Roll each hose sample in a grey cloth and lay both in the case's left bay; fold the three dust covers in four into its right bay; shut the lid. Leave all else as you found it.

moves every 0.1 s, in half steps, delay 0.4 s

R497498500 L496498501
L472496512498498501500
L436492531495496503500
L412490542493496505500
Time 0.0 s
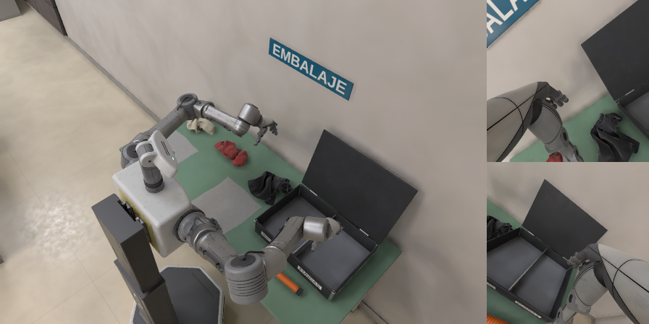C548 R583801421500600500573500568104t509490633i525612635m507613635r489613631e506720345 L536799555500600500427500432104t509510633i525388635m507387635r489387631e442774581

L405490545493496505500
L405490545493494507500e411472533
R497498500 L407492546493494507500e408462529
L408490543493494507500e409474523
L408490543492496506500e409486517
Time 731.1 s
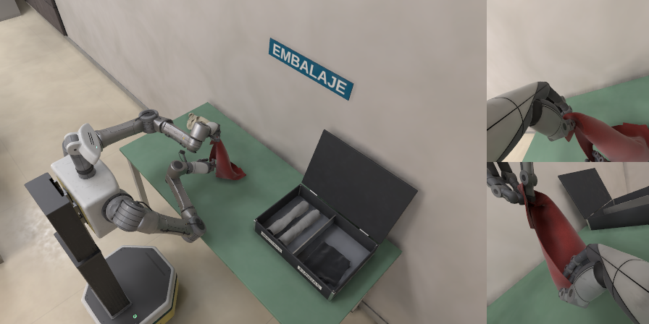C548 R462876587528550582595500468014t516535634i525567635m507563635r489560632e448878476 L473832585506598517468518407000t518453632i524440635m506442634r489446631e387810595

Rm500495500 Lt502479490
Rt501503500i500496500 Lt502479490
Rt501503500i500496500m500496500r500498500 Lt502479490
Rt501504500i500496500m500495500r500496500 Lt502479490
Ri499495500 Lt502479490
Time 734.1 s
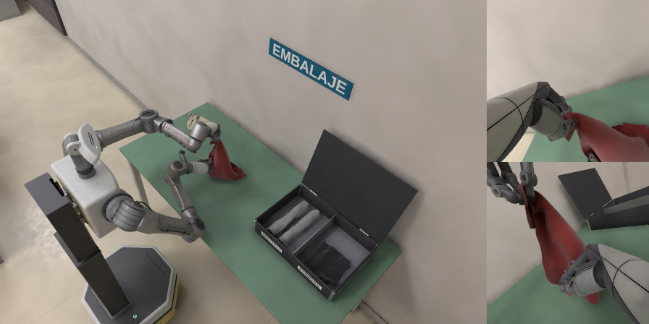C548 R462876587528550582595500468000t518546635i526555636m506553636r489551632e448878476 L473832585506598517468518407000t518453632i524440635m506442634r489446631e387810595

R493478483500494500500t504529486 Lt502479490
R486462470500488500500t503529486 Lt502479490
R485454464500486500500t503529486e527490469 Lt502479490
R486454466500484500500t503529486i494484492e530488469 Lt502479490
R486454466500484500500t503528486e527488469 Lt502479490
R488460469500486500500t503528486e522490472 Lt502479490
R492476481t503528487e514494485 Lt502479490
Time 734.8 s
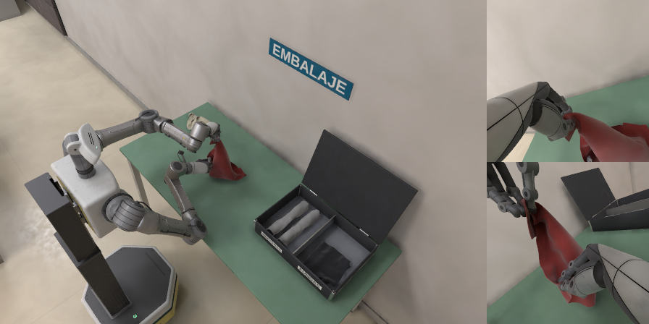C548 R460870582522550584597500475000t518547634i527555636m506552636r489551632e451877471 L473832585506598517468518407000t518453632i524440635m506442634r489446631e387810595

Rt503528487i494483493 Lt502479490
Rt503528487 Lt502479490
Rt503528487 Lt502479490
Rt503528486 Lt502479490
Rt503528486i492485493 Lt502479490
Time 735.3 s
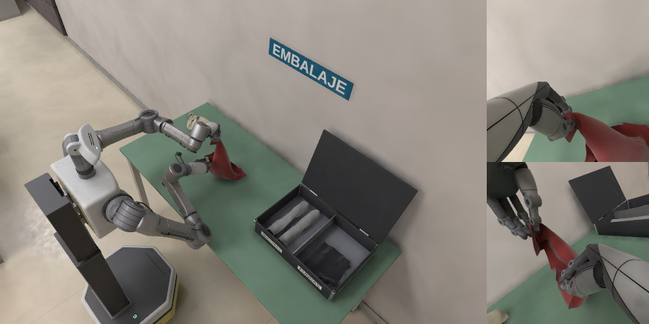C548 R458862575514550585599500484000t518548634i528555636m506553636r489551632e456875465 L473832585506598517468518407000t518453632i524440635m506442634r489446631e387810595

Rt503528486 Lt502479490
Rt503528486 Lt502479490
Rt503528486 Lt502479490
Rt503528487 Lt502479490
Rt503528487 Lt502479490
Rt503528486 Lt502479490
Rt503528486 Lt501483492i498513494m500504498r500497501
Rt503528486 Lt499498498i500502498m500495500r500490501
Rt503528486 Lt497514502i500490500m500487501r500486500
Rt503528486 Lt497519502i500487500m500485501r500483500
Rt503528486 Lt496521503i500486501m500487502
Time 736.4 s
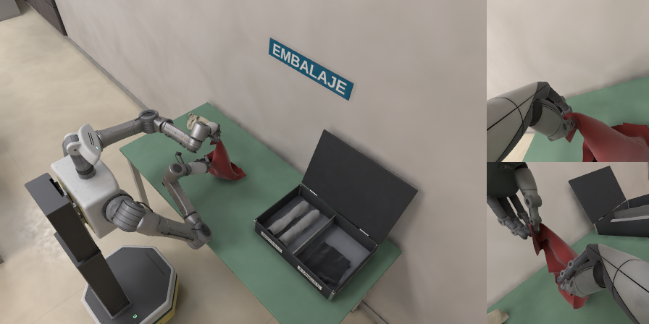C548 R458862576514550585599500484000t518548634i530554636m506553636r489551632e455875466 L473832585506598517468518407000t518453632i524440635m506442634r489446631e387810595

Rt503528486 Lt498510501i500494501m500494501r500493500
Rt503528486
Rt503528486 Lt500499500
Rt503528486 Lm500501500
Rt503528486
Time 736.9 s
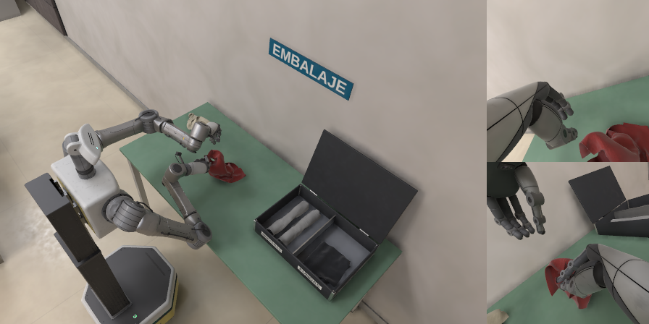C548 R458862576514550585599500484000t518548634i530554636m506553636r489551632e455875466 L473832585506598517468518407031t515473634i524425635m506426636r489426632e387810595

Rt503528486
Rt503528486
Rt503528486
Rt503528486
Rt503528486 L495498503499502498500t500501500i500499500m500499500r500499500
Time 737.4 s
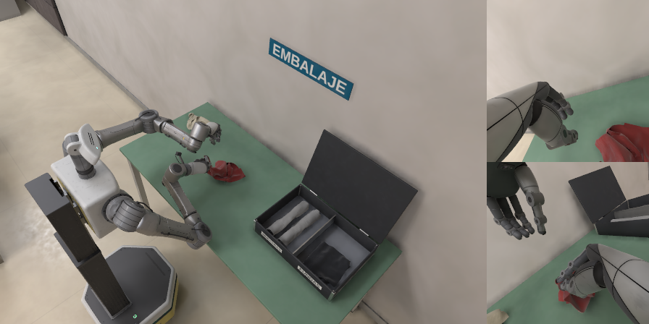C548 R458862576514550585599500484000t518548634i530554636m506553636r489551632e455875466 L473832585506598517468518407030t515472634i524426636m506427636r489426631e387810595

Rt503528486 L484502526491506491500t499504500i500496500m500495500r500496500e463494541
Rt503528486 L471510550485510482500t499508500i500492500m500492500r500492500e428488575
Rt503528486 L463514563479512478500t499509500i500491500m500491500r500491500e410498583
Rt503528486 L462512564477514477500e405518574
Rt503528486 L464512560478514476500e405536563
Rt503528486 L469512554479512478500e414540548
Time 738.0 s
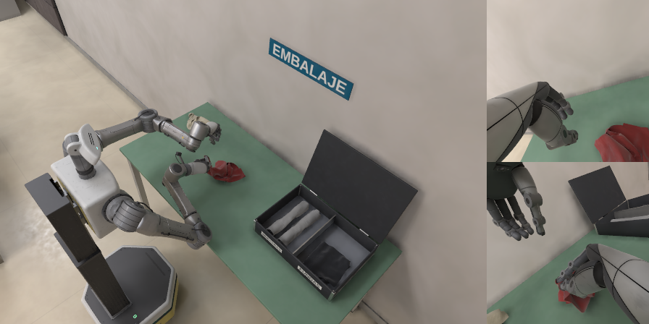C548 R458862575514550586599500484000t518548634i530554636m506553636r489551632e455875465 L472832588511599513466516407034t514475634i524424636m506424636r489424631e379809603

Rt503528486 L480508534488506486500
Rt503528486 L493500510497502495500
Rt503528486
Rt503528486 L500498497
Rt503528486
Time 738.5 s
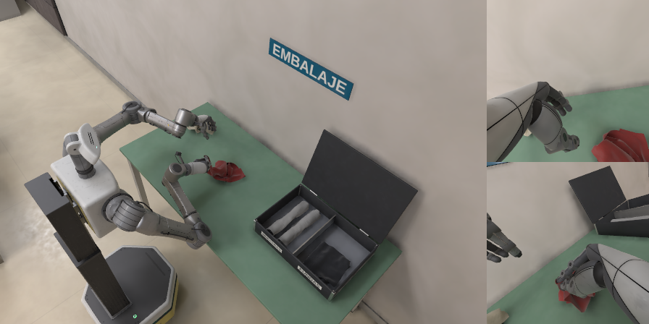C548 R458862576514550585599500484000t518548634i530554636m506553636r489551632e455875465 L464836604531595492458506410050t513482634i524416636m506416636r489416631e357816618

R500492500500498500500t503528486 L494502502499500498500
R510474497497488500500t503528486 L485514513491506491500
R520458493494478499500t503528486 L476524525484510484500
R524450493492476499500t503528487e552452473 L471528528481512479500
R524448493492476499500t503528487e553446475 L471528528482512478500
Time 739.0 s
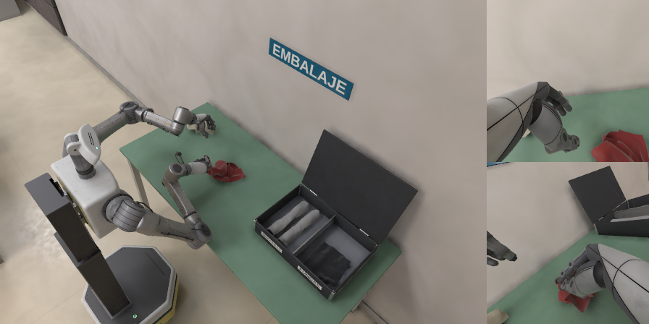C548 R458862576514550585599500484000t518548634i530554636m506553636r489551632e456875466 L464836604532594491457506410050t513482634i524416636m506416636r489416631e356816618

R524448493494474499500t503527487e551446471 L471530528482510478500
R524450493494474499500t503527487e546446472 L471530528481510479500
R526448492492476499500t503527487e545442473 L472530530481512479500
R524448493492476499500t503527487e542438473 L472530530482512478500
R525450494493476500500t503527487 L471530528483512480500
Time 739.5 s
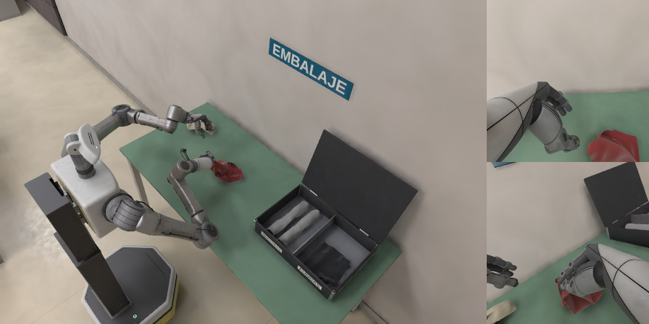C548 R463851575497555583600499504000t518548634i530554636m506553636r489551632e468863459 L458843610545586474449501414050t513482634i524416636m506416636r489416631e337828623

R524446495494476499500t503527487 L472530527482512481500
R520438498494476499500t503527487 L474530528481510479500
R516430501495478496500t503527487 L474532526481510479500
R513426505495480496500t503527487e530424501 L472538520482512478500
R513426505495480496500t503527487 L471542511482512478500
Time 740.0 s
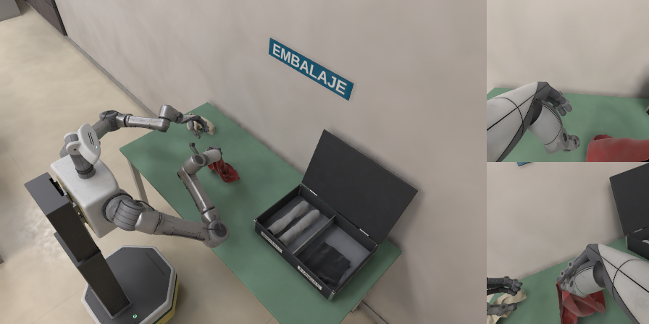C548 R469837573478561576596500527000t518549634i530554636m506553636r489551632e479847452 L451851617555570455439497421050t513482634i524416636m506416636r489416631e319838623

R515426504495478496500t503527487 L471544508482512481500
R515426504495478496500t503527487 L473546510482512481500
R515426504495480496500t503527487 L473546510482510481500e487502499
R513428505493480497500t503527487 L473544510482510481500e495546479
R515426507493480497500t503527487 L475544506482512481500e506584459
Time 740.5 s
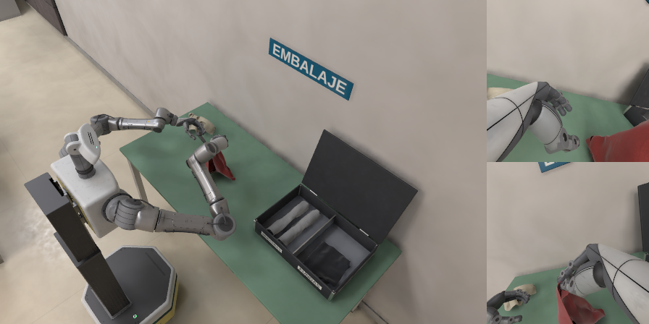C548 R473819574465565567588499547000t518549634i530554636m506553636r489551632e487827451 L444861622561549438430497429050t513482634i524416636m506416636r489416631e306842621

R513434505495482496500t503527487 L475538503483512480500e513588452
R506460501499488498500t503527487 L484520499e511554468
R500486497t503527487 L495504496498502497500e509518489
Rt503527487 L499498496
Rt503527487
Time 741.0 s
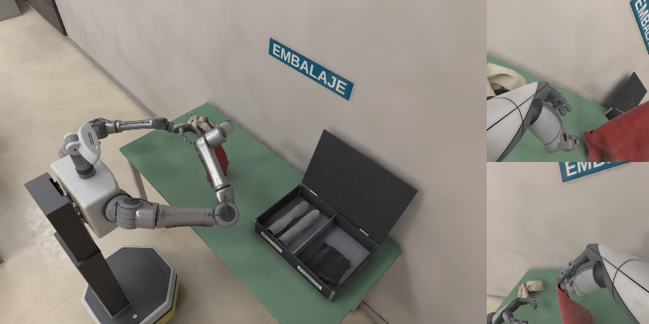C548 R477799576455570555577500563000t518549634i530554636m506553637r489551632e490809455 L437873625561525425423498437050t513482634i524416636m506416636r489416631e304855614

Rt503527487
Rt503527487
Rt503527487 L500496497
R499500496t503527487
Rt503527487
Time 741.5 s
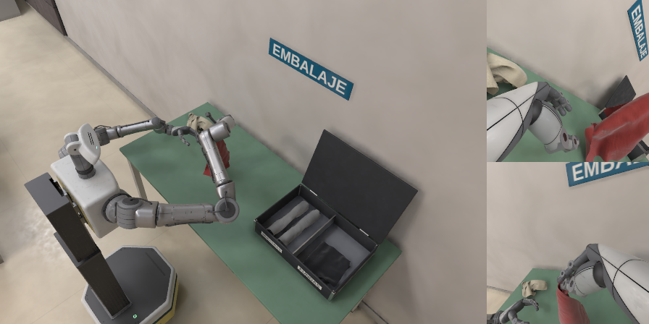C548 R478796576453570554575500566000t518549634i530554636m506553637r489551632e490808455 L436875625560521423421499438050t513482634i524416636m506416636r489416631e304857613

Rt503527487
Rt503527487
Rt503527487
Rt503527487
R498490497t503527487e501492504 L500490497e507496500
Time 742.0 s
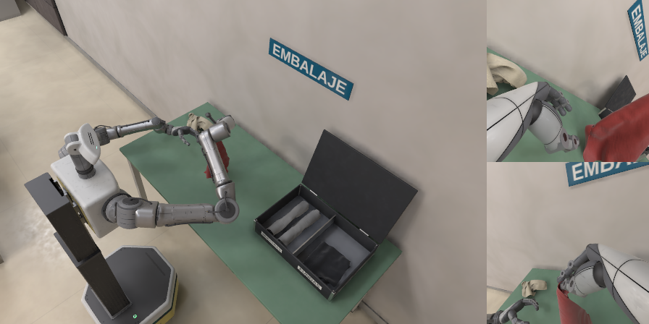C548 R478797576453570554575500566000t518549634i530554636m506553637r489551632e490808455 L436874625560521423421499438050t513482634i524416636m506416636r489416631e304857613

R498476497t503527487e501478504 L500476497e507482500
R498462497t503527487e499466506 L498462497e507468500
R498450497t503527487e500456507 L498450497e506458501
R499448498t503527487e499454508 L499448498e507456503
R499454498t503527487e500458507 L499454498e507458500
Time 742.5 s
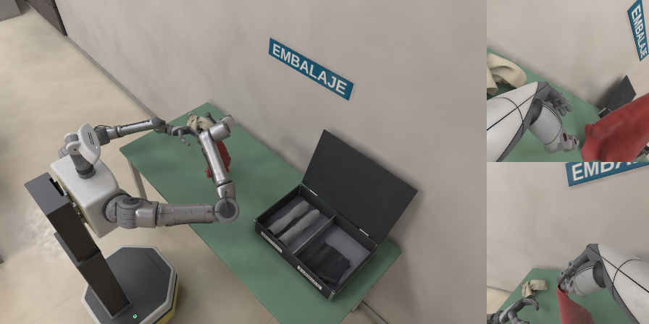C548 R478795576453570554575500566000t518549634i530554636m506553637r489551632e490806455 L436873625560521423421499438050t513482634i524416636m506416636r489416631e304855613

R499458498t503527487e499460506 L499458498e507460500
R499458498t503527487e499462506 L499458498e507462500
R498460497t503527487e499462506 L499458498e507464500
R498462497t503527487e501464504 L498460497e507464500
R498464497t503527487e500466503 L498462497e508466497
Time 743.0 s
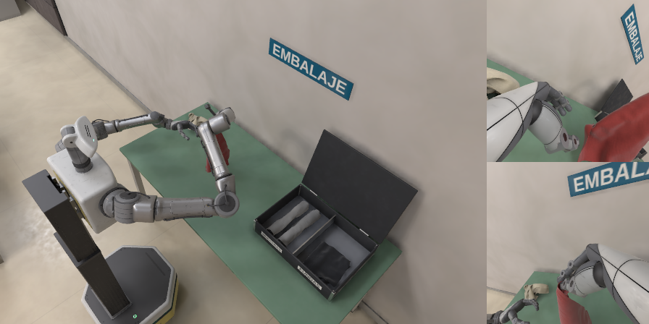C548 R478783576453570554575500566000t518549634i530554636m506553637r489551632e490794455 L436861624560521423421499438050t513482634i524416636m506416636r489416631e304843614

R498470497t503527487e500468503 L499470498e511470495
Rt503527487 L499486498e511484495
R499496498t503527487 Le508496497
Rt503527487
Rt503527487
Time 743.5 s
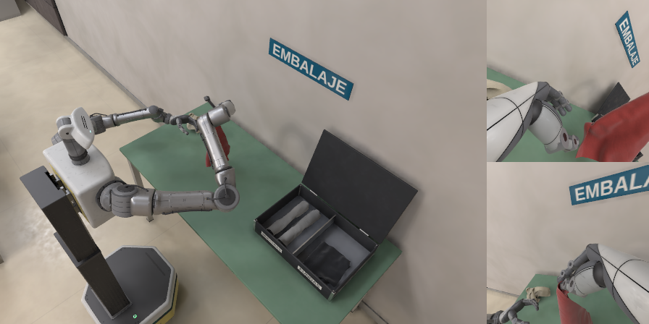C548 R477773576453570554575500566000t518549634i530554636m506553637r489551632e490784455 L436850624560521423421499438050t513482634i524416636m506416636r489416631e304833613

Rt503527487
Rt503527487
Rt503527487
Rt503527487
Rt503527487
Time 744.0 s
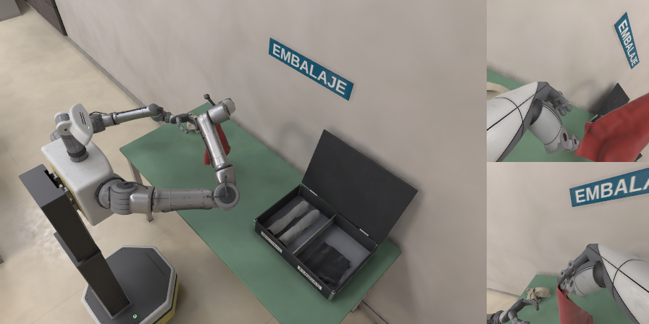C548 R478772576453570554575500566000t518549634i530554636m506553637r489551632e490783455 L436850625560521423421499438050t513482634i524416636m506416636r489416631e304832613

Rt503527487
Rt503527487
Rt503527487
Rt503527487
Rt503527487
Rt503527487
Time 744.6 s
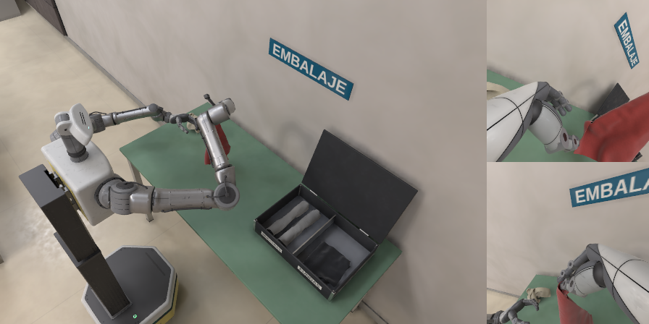C548 R477772576453570554575500566000t518549634i530554636m506553637r489551632e490783455 L436850625560521423421499438050t513482634i524416636m506416636r489416631e304832613

Rt503527487
Rt503527487
Rt503527487
Rt503527487
Rt503527487
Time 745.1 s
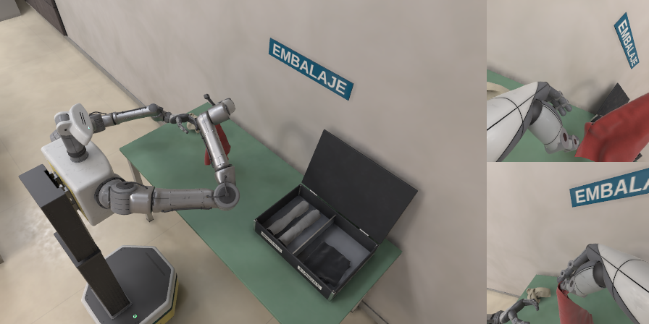C548 R477772576453570554575500566000t518549634i530554636m506553637r489551632e490783455 L436850625560521423421499438050t513482634i524416636m506416636r489416631e304832613

Rt503527487
Rt503527487
Rt503527487
Rt503527487
Rt503527487
Rt503527487
Rt503527487
Rt503527487
Rt503527487
Rt503527487
Rt503527487
Rt503527487
Rt503527487
Rt503527487
Rt503527487
Rt503527487
Rt503527487
Rt503527487
Rt503527487
Rt503527487
Rt503527487
Rt503527487
Rt503527487
Rt503527487
Rt503527487
Rt503527487
Rt503527487
Rt503527487
Rt503527487
Rt503527487
Rt503527487
Rt503527487
Rt503527487
R498498497500496500500t503527487
R495498496500486500500t503527487
R493498497500478500500t503527487
R493498497500476500500t503527487
R493498497500478500500t503527487
R493496497500478500500t503527487
R492496496502476499500t503527487
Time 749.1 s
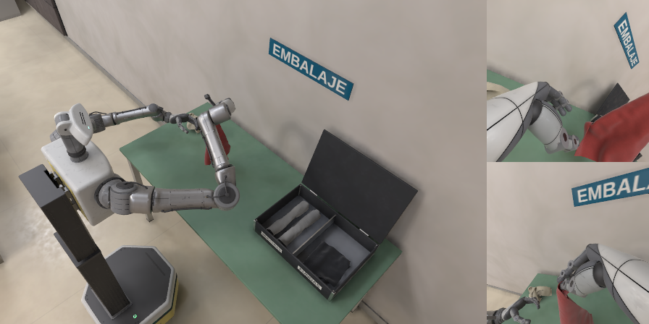C548 R477772576450570550570500571000t518549634i530554636m506553637r489551632e490783455 L436850625560521423421499438050t513482634i524416636m506416636r489416631e304832613

R492498496502478499500t503527487
R493498497500478500500t503527487
R493498497499478498500t503527487
R492498499499478498500t503526487
R492498499500478500500t503526487
